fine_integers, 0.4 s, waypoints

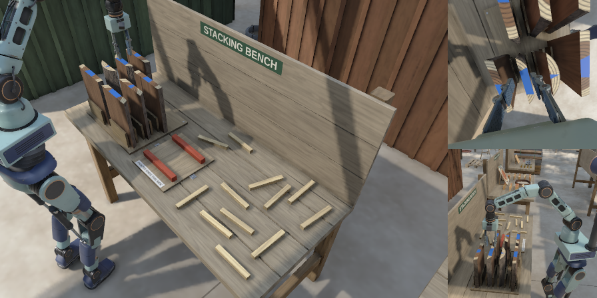R 617 0 313, 1 0 -100, -96 30 -1, 44. Base. Camera -460 -1200 1144, 62 37 -69, 52 -86 1
61668,-34,31289,-18632,25255,-75,4441,0,0,0

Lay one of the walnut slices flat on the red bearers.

61657,-93,31290,-18626,25250,-61,4442,36,1719,66
